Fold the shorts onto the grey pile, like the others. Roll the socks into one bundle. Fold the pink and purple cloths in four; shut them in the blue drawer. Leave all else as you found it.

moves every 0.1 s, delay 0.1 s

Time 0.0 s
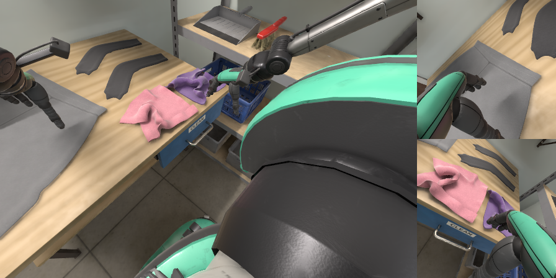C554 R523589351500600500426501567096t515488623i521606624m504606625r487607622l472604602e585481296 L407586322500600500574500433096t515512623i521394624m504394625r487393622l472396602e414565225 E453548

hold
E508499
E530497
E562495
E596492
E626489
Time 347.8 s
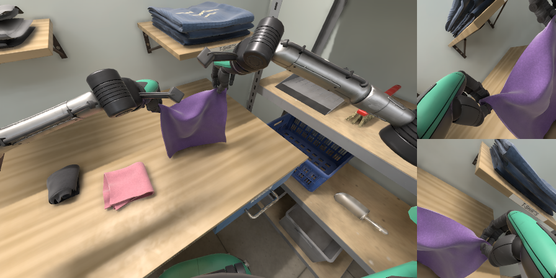C548 R510568360493598520467479592000t515544622i522559625m504558625r488552622l473555609e598548297 L462578347498595531506531405000t514453621i519439627m504445625r487449622l472447610e394553262 E488542

R502513493 L502513494
R502509495e504499497 L501509496
L501505498
R500501499
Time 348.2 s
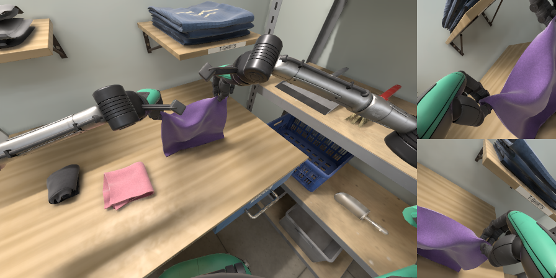C548 R510573358493598520467479592000t515544622i522559625m504558625r488552622l473555609e600550295 L463583345498595531506531405000t514453621i519439626m504445625r487449622l472447610e393555260 E488542

hold
hold
B499500500
B490499500
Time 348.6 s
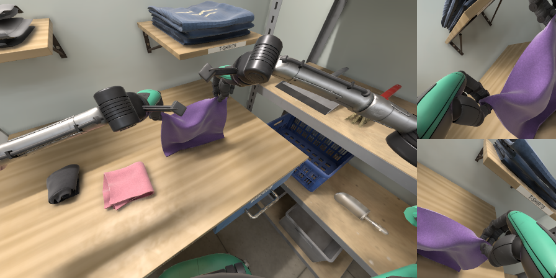C548 R510573357493598520467479592000t515544622i522559625m504558625r488552622l473555609e600549295 L463583345498595531506531405000t514453621i519439626m504445625r487449622l472447610e394555260 E488542

L500499499 B475498500
B462497500
B459496500
B466496500
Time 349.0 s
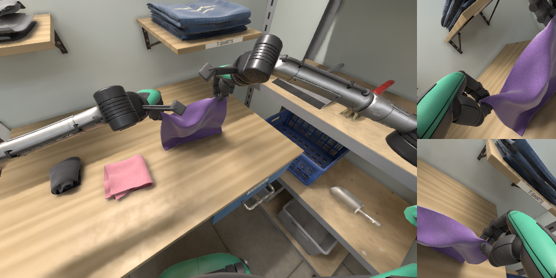C548 R510573357493598519467479592000t515544622i522559625m504558625r488552622l473555609e600549297 L463584345498595531506531405000t514453621i519439626m504445625r487449622l472447610e393555261 E488542

B481498500
hold
hold
hold
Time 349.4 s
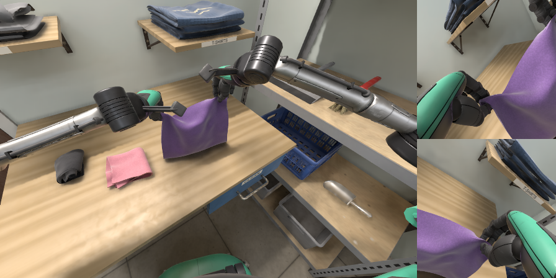C548 R510573358493598520467479592000t515544622i522559625m504558625r488552622l473555609e600549295 L463583345498595531506531405000t514453621i519439626m504445625r487449622l472447610e393555260 E488542

R501498497
hold
hold
hold
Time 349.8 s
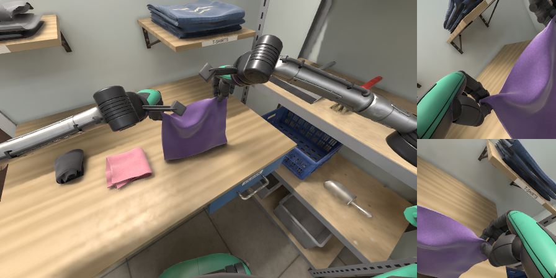C548 R510573358492598520467479592000t515544622i522559625m504558625r488552622l473555609e600549296 L463583345498595531506531405000t514453621i519439626m504445625r487449622l472447610e393555261 E488542

hold
hold
hold
hold
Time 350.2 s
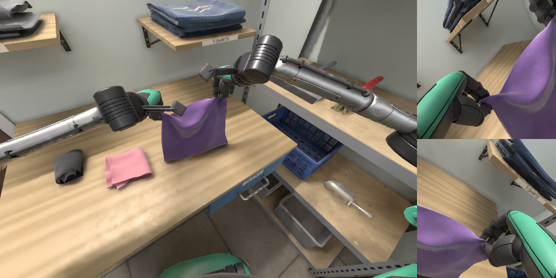C548 R510573357493598520467479592000t515544622i522559625m504558625r488552622l473555609e600549295 L463583345498595531506531405000t514453621i519439626m504445625r487449622l472447610e394555260 E488542

hold
hold
hold
hold
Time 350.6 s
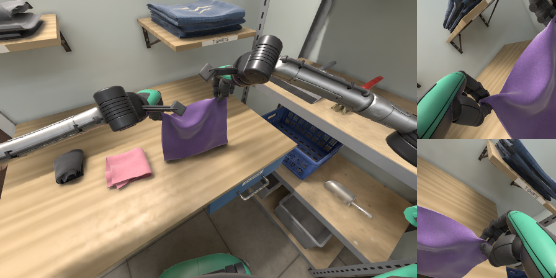C548 R510573357493598520467479592000t515544622i522559625m504558625r488552622l473555609e600549295 L463583345498595531506531405000t514453621i519439626m504445625r487449622l472447610e394555260 E488542

hold
hold
hold
hold
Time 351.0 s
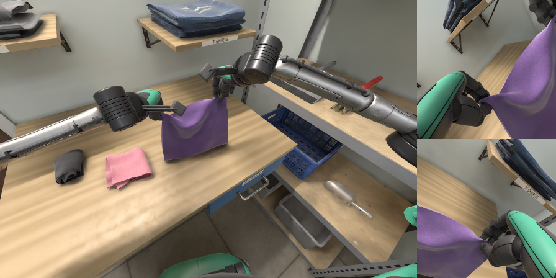C548 R510573358493598520467479592000t515544622i522559625m504558625r488552622l473555609e600549295 L463583345498595531506531405000t514453621i519439626m504445625r487449622l472447610e394555260 E488542

hold
hold
hold
hold
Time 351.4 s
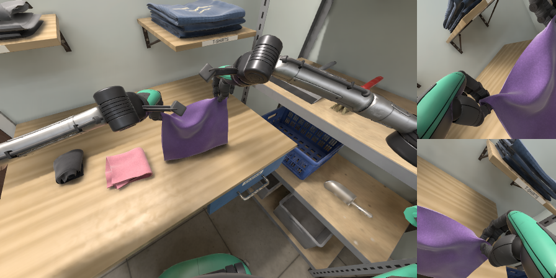C548 R510573357493598520467479592000t515544622i522559625m504558625r488552622l473555609e600549295 L463583345498595531506531405000t514453621i519439626m504445625r487449622l472447610e394555260 E488542

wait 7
R501501498 L500501498
R501503496499500500500 L501503495
R502506492498500499500 L502506491
R503508488498500499500 L503508488
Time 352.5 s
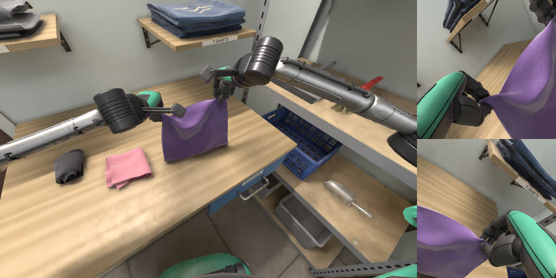C548 R511574356493598519467480592000t515544622i522559625m504558625r488552622l473555609e601549295 L463584344498595531506531405000t514453621i519439626m504445625r487449622l472447610e393555260 E488542

R504510486497500499500 L504510486
R505512485497501499500 L504511485
R505513485497501498500 L504512485
R505514485497500498500 L504514484
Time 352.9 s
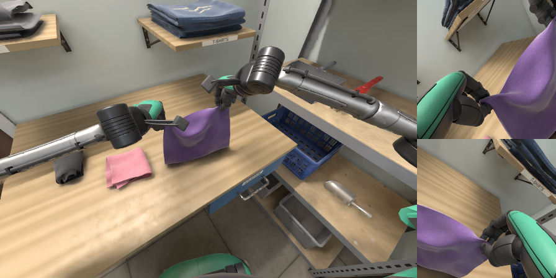C548 R513579350495599515467484593000t515544622i522559625m504558625r488552622l473555609e603550292 L465589338498595531506531405000t514453621i519439626m504445625r487449622l472447610e392558257 E488542

R504515484496500499500 L505515484
R505516484496500499500 L505516484
R505517484496500499500 L506517483
R505518484496500499500 L505518483e500506495
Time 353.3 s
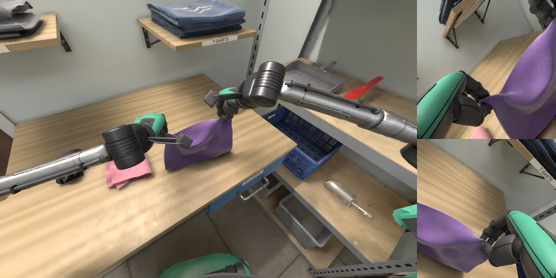C548 R515584344496599511467489594000t515544622i522559625m504558625r488552622l473555609e605551290 L467595332498595531506531405000t514453621i519439626m504445625r487449622l472447610e392561255 E488542

R505517484496500499500 L505517483e500506496
R505517484496500498500 L505517483e500507495
R505517484496500498500 L505517483e501509494
R505516483495500498500 L505516484e501508494
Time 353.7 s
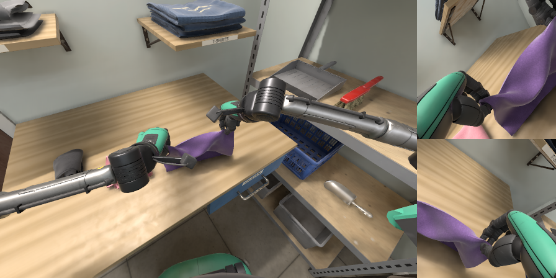C548 R517591338498600505467494594000t515544622i522559625m504558625r488552622l473555609e608552287 L469602325498595531506531405000t514453621i519439626m504445625r487449622l472447610e392564253 E488542

R505516483495500498500 L505516483e501508495
R505516484495500498500 L505516483
R505517484494500498500 L505516484
R504516484494500498500 L505515485
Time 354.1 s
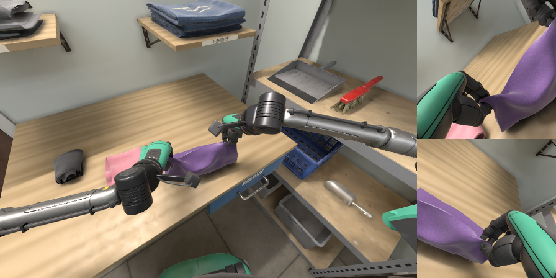C548 R519598331501600499467502594000t515544622i522559625m504558625r488552622l473555609e609553285 L471608318498595531506531405000t514453621i519439626m504445625r487449622l472447610e392567250 E488542

R504515484495500499500 L505515484
R505514485495500499500 L504513485
R504510488496500499500 L503510488
R502507492 L502507492
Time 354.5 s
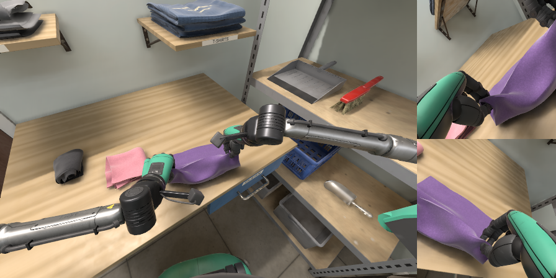C548 R521604324503600491467509594000t515544622i522559625m504558625r488552622l473555609e611554283 L473614312498595531506531405000t514453621i519439626m504445625r487449622l472447610e393571248 E488542

R501503496499500499500
hold
hold
hold
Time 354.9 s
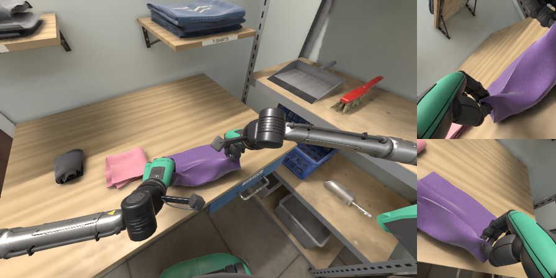C548 R521605323504599490467511594000t515544622i522559625m504558625r488552622l473555609e611554283 L473615311498595531506531405000t514453621i519439626m504445625r487449622l472447610e393572247 E488542

R499500503501500501500 L500500502502500500500
R498500507503500501500 L499501504504500501500
R497502512505500502500 L498502507508500501500
R497503515506500502500 L497503510511500500500
R497506517507500502500e498501501 L495505512513500500500e500502496
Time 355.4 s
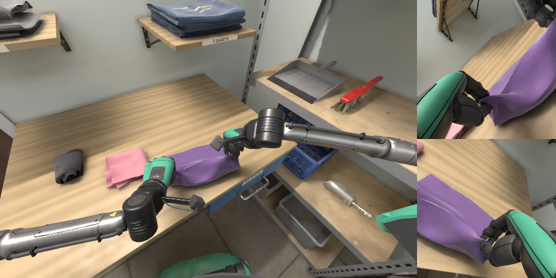C548 R521606326502600494467507594000t515544622i522559625m504558625r488552622l473555609e611554283 L473615313497593536505536407000t514453621i519439626m504445625r487449622l472447610e393572247 E488542

R496508518506500502500 L495506512513500501500
R496511517505500502500 L495506511512500501500
R497514516504500502500m501490496 L496508510510500500500
R498516515505500501500 L496507511510499500500
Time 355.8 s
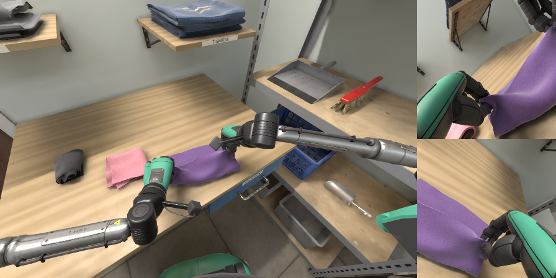C548 R519610334499600502467498594000t515544622i522559625m504558625r488552622l473555609e609557284 L471618319497585553505553416000t514453621i519439627m504445625r487449622l472447610e394574245 E488542

R497516514504500501500 L497507510510500500500
R496515514503500501500 L497506508508500500500
R497514513502500501500 L497506507506500500500
R497513513502500501500 L497504507506500500500
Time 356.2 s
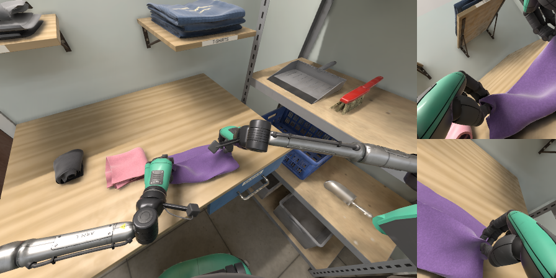C548 R517616340498600507467493594000t515544622i522559625m504558625r488552622l473555609e607560285 L469620323496578563505563423000t514453621i519439627m504445625r487449622l472447610e395576244 E488542

R497513512502500501500 L497504507506500501500
R497512512 L498504506505500500500t505477488
R497511510502500500500 L499503505505500500500
R498508508l499499500 L498502503
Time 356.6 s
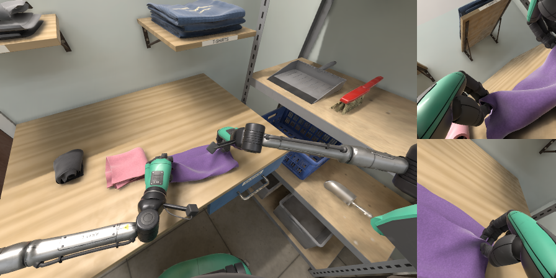C548 R516621344497600508467491594000t515544622i522559625m504558625r488552622l473555609e605562286 L468622325496573568504568427000t514452621i519439627m504445625r487449622l472447610e396577244 E488542

R498505504 L499501502502500500500m501509496r500501500
R499502502 Ll500501500
L500500500
hold
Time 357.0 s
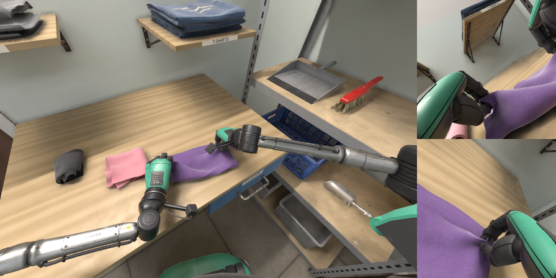C548 R515624347497599510467490594000t515544622i522559625m504558625r488552622l472554609e603564286 L468622327496571571504571429000t514452621i520439627m504444625r487450622l472447610e396578244 E488542

hold
L499500501
R500500500 L499501502
R500501500 L497501505e501498504
R500502500500500501500 L497501507e501497505
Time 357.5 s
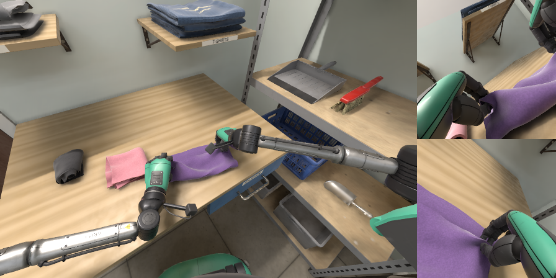C548 R516624347497599510467490594000t515544622i522559625m504558625r488552622l472554609e603564286 L467623327496571570504571429000t514452621i520439627m504444625r487450622l472448610e396578244 E488542

R500502501t503517492i498485495m500492497r500501500l500502500 L496501508t504485493i500519493m500507497r500498500l500498500
R500501503t501502499i499494498m500498498r500506500l500506500 L496500508499500500500t502500500i501510497m500502499r500494500l500495500
R499500505t500487503i499504500m500506500r500511500l500508500 L495498508498500500500t501516503i501499498m500493500r500486501l500490500
R498499508t500490503i500501500m500502500r500506500 L495497508497500500500t500512503i501503498m500498500r500494500l500495500
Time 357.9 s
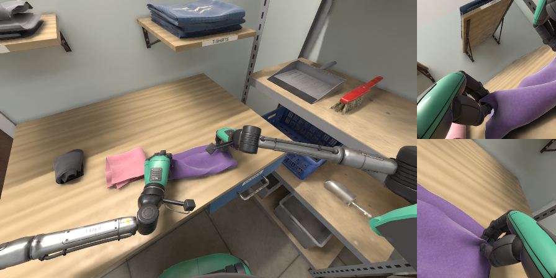C548 R515625347496599510467490594001t515543622i521559626m504558625r488555622l472557609e603564286 L466623330496571570504570429000t515454621i521439627m504444625r487446622l472445610e396577245 E488542

R498498508t501485502i500507500m500507500r500508500l500507500 L495497508497500500500t500518503i500497499m500492500r500492500l500494499
R498498506t500494501i500502500m500501500r500502500l500504500 L495498509497500500500t500507501i500498500m500497500r500498499l500495500
R499498504t500491500i500506500m500506500r500507500l500508500 L495498509497500500500t500508500i500492500m500493500r500492500l500492500
R500498504t500498500i500501500m500501500r500502500l500503500 L495498508497500500500t500501499i500497500m500499500r500498500l500496500
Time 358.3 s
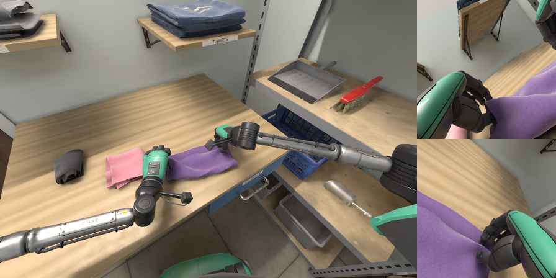C548 R515624350496599510467490594019t515529625i521564625m504564625r488563622l472565609e602564287 L464622334496574567504567426018t515470625i521438625m504437625r487437621l472436609e395575246 E488542

R500497503t500494500i500507500m500507500r500507500l500507500 L495497507497500500500t500505500i500493501m500494501r500493500l500492500
R500497502t500500499i500502500m500502500r500502500l500502500 L495497506497500500500t500502500i500498500m500497500r500498500l500496500
R500495501t500495500i500507500m500507500r500507500l500506500 L494497505497500500500t500506500i500494500m500493500r500493500l501493500
R500494501t500499500i500501500m500501500r500502500l500501500 L492498503496500500500t500502500i500498500m500498500r500499500l501499500
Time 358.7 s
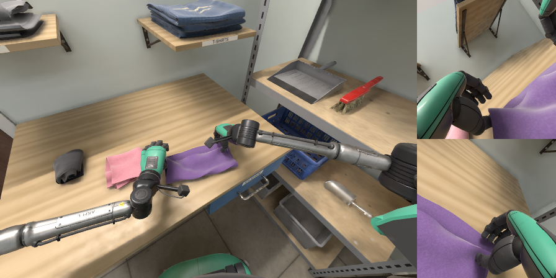C548 R515623351496599510467490594029t515525624i521569625m504569625r488569622l472571609e601564288 L462622336496577564504564423028t515474624i521432625m504432625r487431622l472429609e394573247 E488542

R500493501t500493500i500506500m500506500r500506500l500506500 L491498502496500500500t500505500i500495500m500495500r500495500l500495500
R500493501t500498500i500502500m500501500r500501500l500502500 L492497501497500499500t500503500i500498500m500498500r500498500l500498500
R500494501t500495500i500505500m500505500r500504500l500505500 L494497500498500499500t500503500i500497500m500497500r500497500l500497500
R500496500m500503500 L495498500498500500500
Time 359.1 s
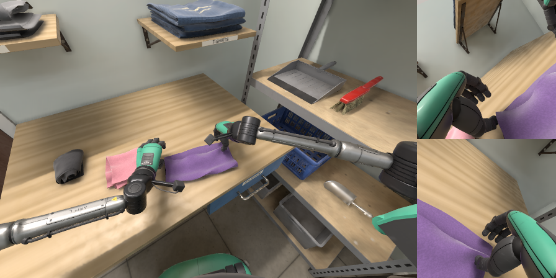C548 R515620352496599510467490594038t515520624i521574626m504573625r488574622l472576609e602563288 L458621337497580560505560420037t515479624i521427625m504427625r487427622l473425609e392571246 E488542

Ri500502500
hold
R500499500
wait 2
R502496500 L497496498498500500500t500501500
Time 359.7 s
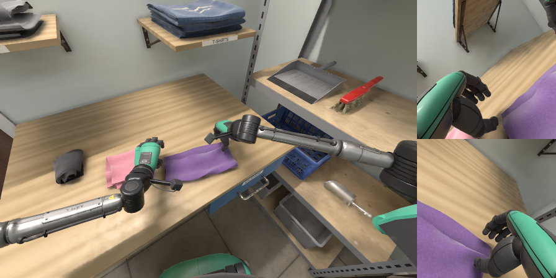C548 R515620352496599510467490594044t515517624i521576626m504576625r487576622l472579609e602563288 L457621337496581559505559419039t515480624i521426625m504426625r487426622l473424609e391570246 E488542

R504491500e504492501 L493491496496500500500i500499500m500499500r500499500l500499500e492488499
R509483501 L488483494492500499500t500501500
R513477502 L485477492488500499500t500502500i500498500m500499500r501499500l500498500
R519474503501500500500 L487473491486500499500i500499500
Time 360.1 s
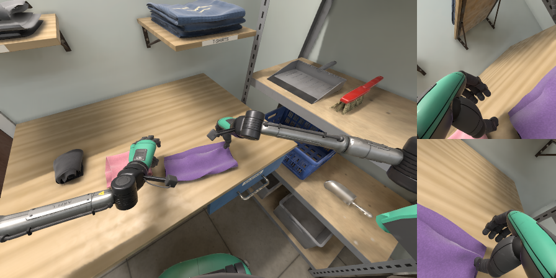C548 R517615352496599510467490594044t515517624i521576626m504576625r487576622l472579609e603560288 L454616335497585552505552415041t515481624i521425625m504425625r487425622l473423609e388566245 E488542

R522475503502500500500 L490472491485500500500i500499500m500499500r500499500
R525477504502500501500 L493474492485500500500
R526480504 L496476492486500500500
R522485503501500501500 L499482494490500499500
